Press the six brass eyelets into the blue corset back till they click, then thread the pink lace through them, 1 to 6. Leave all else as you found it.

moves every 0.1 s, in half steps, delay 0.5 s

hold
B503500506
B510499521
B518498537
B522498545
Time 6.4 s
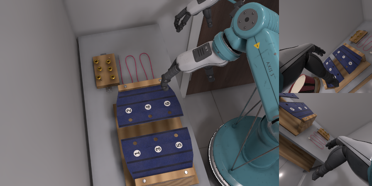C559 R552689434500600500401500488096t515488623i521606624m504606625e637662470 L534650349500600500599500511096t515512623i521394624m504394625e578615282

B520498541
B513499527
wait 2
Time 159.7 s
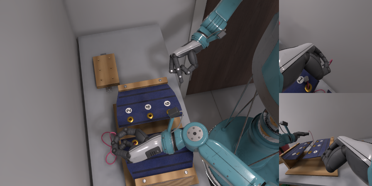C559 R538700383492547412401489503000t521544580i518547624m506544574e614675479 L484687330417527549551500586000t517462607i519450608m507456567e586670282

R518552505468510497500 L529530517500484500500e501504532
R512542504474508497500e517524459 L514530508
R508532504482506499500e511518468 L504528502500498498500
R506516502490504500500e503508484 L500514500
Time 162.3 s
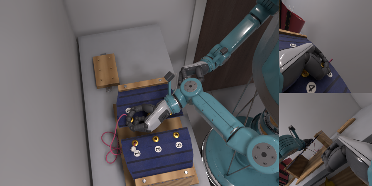C559 R545720386479500402402500521000t521544580i518547624m506544574e628685463 L492701348408533519520499598000t517462607i519449608m507456567e584674309

hold
Lt500495497i500501499m500500501
hold
Lt501496498i501503499
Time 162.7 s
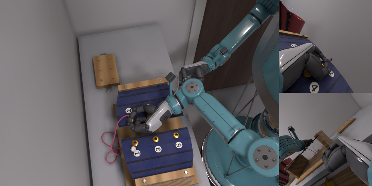C559 R545720386479500402402500521000t521544580i518547624m506544574e628685463 L493702348409535520522500598000t517463608i519449608m507456567e585675307

Lt501497498
hold
hold
hold
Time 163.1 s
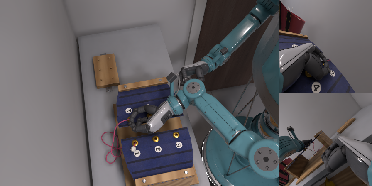C559 R546720386479500402402500521000t521544580i518547624m506544574e628685463 L493702348409536521522500598000t517461607i519450607m507456567e585675307

L500502500500500500500
hold
hold
hold
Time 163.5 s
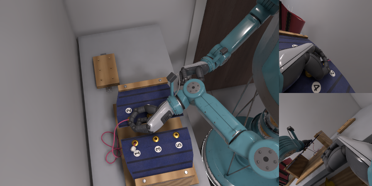C559 R546720386479500402402500521000t521544580i518547624m506544574e628685463 L493702348409536521522500598000t517462607i520451607m507456567e585675307

hold
L500500500500504500500
L500500498500508500500t500499499i499500499m499500501
L500500498500510500500t500505499i499492500m499501503
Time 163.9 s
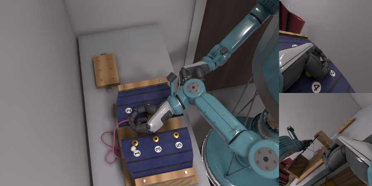C559 R546720386479500402402500521000t521544580i518547624m506544574e628685463 L493702348409536521522500598000t517462607i520451607m507456567e585675307

L500498498500510500500t500509500i498485501m500502504
L500498500500510500500t500510500i498485501m500501504e510508486
L502498500500508502500t500508500i498489500m500500503e513512486
L514490500502506506500m500498503e515514481
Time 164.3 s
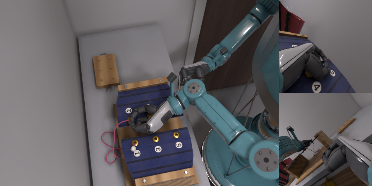C559 R545720386479500402402500521000t521544580i518547624m506544574e628685463 L494702348410536523525500597000t517462607i520451607m507456568e585675305

L530484499504506510500e517514473
L552484502504506512500e527516465
L570488504506508514500e535520461
L588492507509512516500e544526456
